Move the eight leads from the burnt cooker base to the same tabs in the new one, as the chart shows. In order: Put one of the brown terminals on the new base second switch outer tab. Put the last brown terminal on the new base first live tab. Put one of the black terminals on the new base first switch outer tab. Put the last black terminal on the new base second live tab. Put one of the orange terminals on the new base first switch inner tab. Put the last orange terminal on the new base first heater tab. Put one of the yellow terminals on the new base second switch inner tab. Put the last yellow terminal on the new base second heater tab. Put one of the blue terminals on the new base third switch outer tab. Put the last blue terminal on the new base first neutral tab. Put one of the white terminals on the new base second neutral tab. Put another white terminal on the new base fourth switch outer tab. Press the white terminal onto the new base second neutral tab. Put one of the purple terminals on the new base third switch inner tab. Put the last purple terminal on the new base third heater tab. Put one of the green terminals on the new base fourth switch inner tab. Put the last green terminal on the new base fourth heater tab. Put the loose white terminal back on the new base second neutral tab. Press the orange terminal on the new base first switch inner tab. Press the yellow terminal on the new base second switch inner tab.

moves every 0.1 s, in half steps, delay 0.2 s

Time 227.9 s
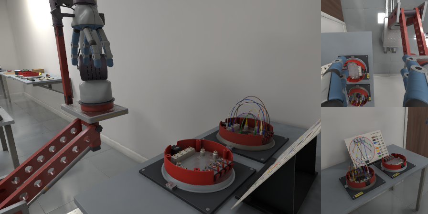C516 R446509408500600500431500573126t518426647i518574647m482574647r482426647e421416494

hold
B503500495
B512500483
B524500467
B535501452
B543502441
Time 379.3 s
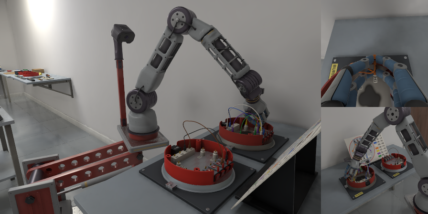C516 R613587487543580541568501427000t519494645i518508646m482509646r482491646e522474493

Rt500533476i500454460m500454461r500546460
Rt500528482i500459469m500461471r500540470
Rt500525484i500462473m500464475r500537474
hold
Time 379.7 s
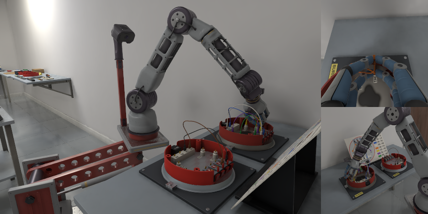C516 R613587487543580541568501427000t518493645i518507646m482507645r482492646e522474493

Rt500527483i500460470m500462472r500539471
R500498500t500528481i500459468m500460470r500541469
R500496500
R500494498t500530480i500456465m500458467r500543466
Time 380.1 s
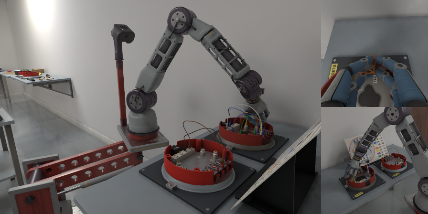C516 R613587487543580541568501427000t518492645i518507646m482507645r482492646e522474493

R498490498t500533476i500453459m500454461r500547460
R498488498t500536472i500450452m500451454r500550453
R498486498t500538470i500449449m500450451r500551450
R498484498
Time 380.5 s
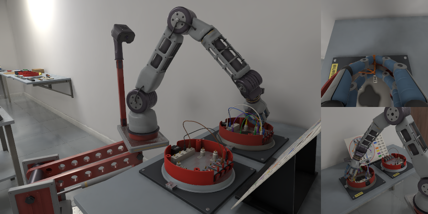C516 R613586487543580541568501427000t518493645i518507646m482508646r482493646e522474493

R500482498t500537470
R500484498
R500488500t500533475i500452457m500454459r500547458
Rt500528481i500457466m500459468r500541467
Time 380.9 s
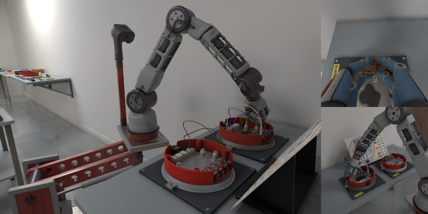C516 R613583487543580541568501427000t518493645i518508646m482507645r482493646e520473494

Rt500527482i500458468m500460470r500540469
R500500502
hold
hold
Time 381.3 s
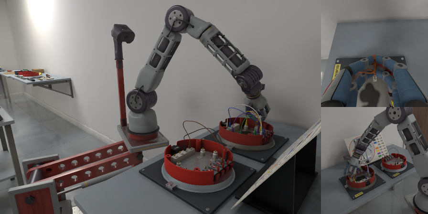C516 R613582487543580541568501427000t518493645i518508646m482508646r482493646e519473494

R500486500500500502500t501526484i500461471m500462473r500538472
R500460500497500505500t501524486i500463474m500464476r500536475
R500432500492500510500t500523487i500464476m500466478r500535477
R498410498487500517500t500522487i500465477m500467478r500533478
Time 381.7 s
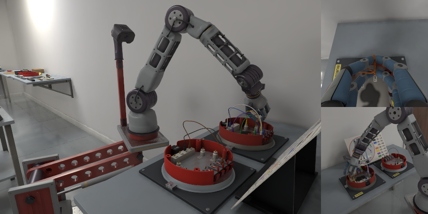C516 R613579487542581541568502427000t518493645i518508646m482508646r482493646e518471495

R492402487481500522500t500522488i500466478m500468479r500533479
R482406477478500524500i500467479m500468480r500532480
R469424461478502526500t500523487i500465477m500467478r500533478
R456444445479502528500t500525484i500462473m500464474r500537474
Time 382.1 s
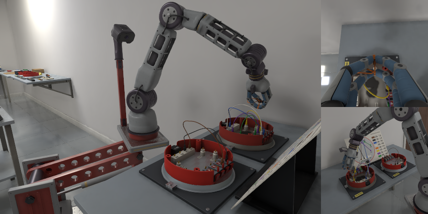C516 R612560485531590531568502427000t519492645i518507646m482508646r482493646e511467501

R446466432477500528500t500528482i500459469m500461471r500540470
R439484427477500528500t500529481i500458467m500459469r500541468
R436496424477502528500i500458468
R436502424477500528500m500460470r500541469
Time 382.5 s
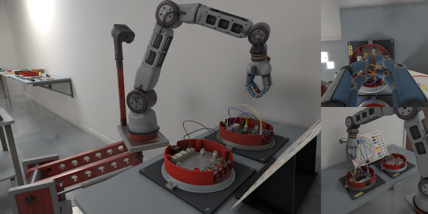C516 R601549472513598514567502426000t519492645i518507646m482508646r482493646e509466501

R436504424476500526500
R438504424476500526500
R436504422477500528500
R436504422477500528500
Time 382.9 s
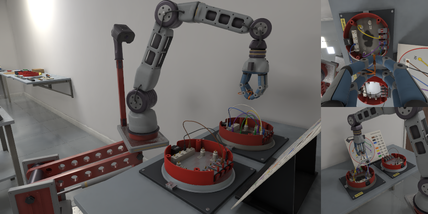C516 R586549454493600496565502424000t519492645i518507646m482508646r482493646e508467499

R436504424476500526500
R436506424474500527500
R436514426475500529500
R439524427477500528500
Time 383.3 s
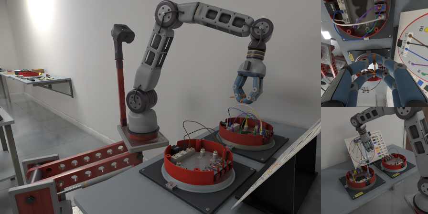C516 R572549436474594479565501424000t519492645i518507646m482508646r482493646e509468496

R446544436478500526500
R457568451478500524500
R469584465481500522500
R477588476486500515500
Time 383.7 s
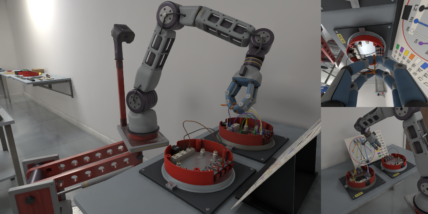C516 R559555421456582463564499423000t519492645i518507646m482508646r482493646e513470491

R478580479493500507500
R474566476t500525484i500462472m500463474r500537473
R474550476500498502500t500524485i500464474m500465476r500536475
R476534480t500520489i500469480m500470481r500530481
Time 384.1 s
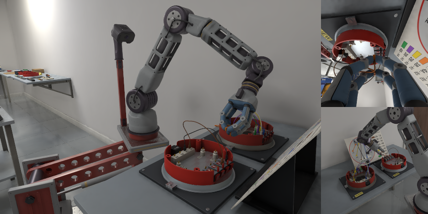C516 R554572415449574457564499423000t519492645i518507646m482508646r482493646e520475485

R483520487
hold
hold
R500502500
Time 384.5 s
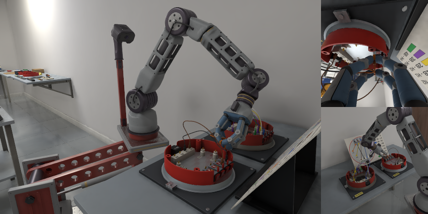C516 R549579411449574456564499423000t519492645i518508646m482508646r482492646e520476483

R495508497500498498500
R493514495500494498500
R490514492500494500500
R488514490500494500500
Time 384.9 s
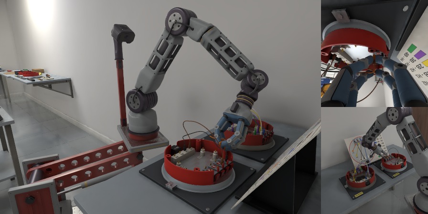C516 R549580411450574456565499424000t519492645i518508646m482508646r482492646e519476483

R486510488
R488504488
R493502493
hold
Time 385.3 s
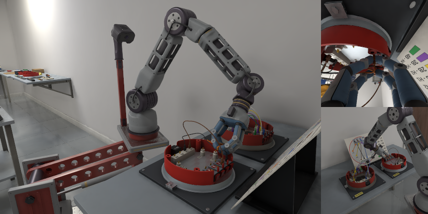C516 R546583408451574454568499426000t519492645i518508646m482508646r482492646e519476481

hold
hold
R498500498500492500500
R498500498500486500500
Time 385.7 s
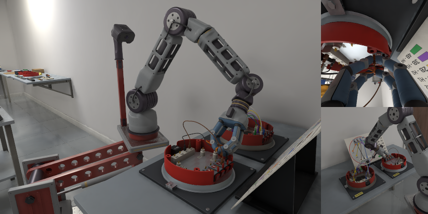C516 R546583408451574454568499426000t519492645i518508646m482508646r482492646e518476481

R495500497500490500500
R493500493500494500500
R490500492
R493500493
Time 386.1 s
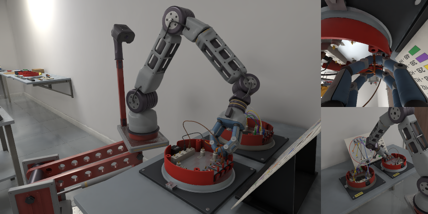C516 R545583407455574451573499432000t519492645i518508646m482508646r482492646e517475482

R495504497
R498506498
R500506500t499522488i500467479m500468480r500533479
R502506500t499524485i500463474m500465476r500536475
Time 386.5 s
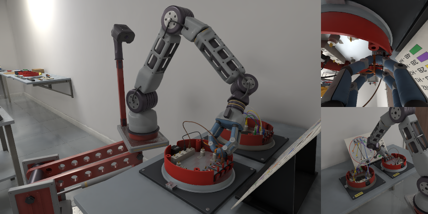C516 R544583406455574450573499432000t519492645i518508646m482508646r482492646e516475482

R500504498t500527483i500460470m500461472r500539471
R496504499t500528482i500459468m500460470r500541469
R496502501
R496502503
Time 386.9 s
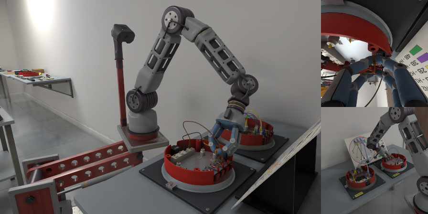C516 R544584406455574450573499432000t518492645i518507646m482508646r482493646e516475482

hold
R496502503
hold
hold
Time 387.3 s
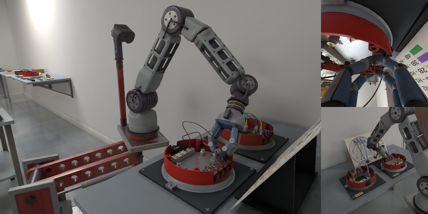C516 R544584406455574450573498432000t518493645i518508646m482508646r482493646e516475482

R496502503498500498500t500528482i500457467m500459469r500541468
R496504501495500495500t500529481i500456466m500458468r500542467
R496510501m500458467r500542466
R496516501
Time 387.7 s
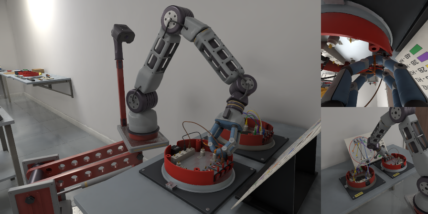C516 R544584406457574449573495432000t518493645i518508646m482508646r482493646e515474482

R496520499
R496524499
R496524499
hold
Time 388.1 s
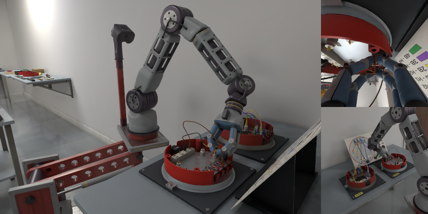C516 R544584406458574448573494432000t518493645i518507646m482508646r482493646e515474482

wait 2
R496514499
R496510499
R496508499
hold
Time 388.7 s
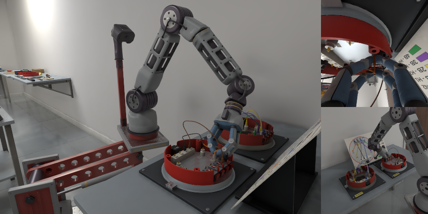C516 R544585406459575448573494432000t518493645i518507646m482508646r482493646e515474483

hold
Rt500494500i500493495m500472483r500529482
Rt500491500i500508499r500529483
Rt500489499
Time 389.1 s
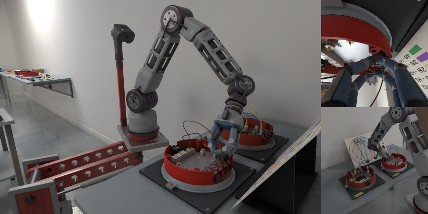C516 R544585406458574448573494432000t518492645i518508646m482508646r482493646e515474482

Rt500493500i500510500
Rt500502500i500513503
Rt500506501i500512505m500480490r500520490
hold
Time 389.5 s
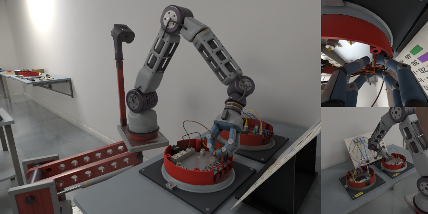C516 R543585406458574448573495432012t518483645i518511643m482508646r482492646e515474482

hold
hold
hold
R504504497500502502500
R506500497503504504500
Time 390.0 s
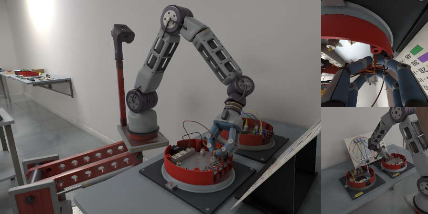C516 R543585406458574448573495432007t518488645i518511644m482508646r482492646e515474483

R508496497503504506500
R508494499503504506500t500501500i500501502
R508496499i500500503
hold
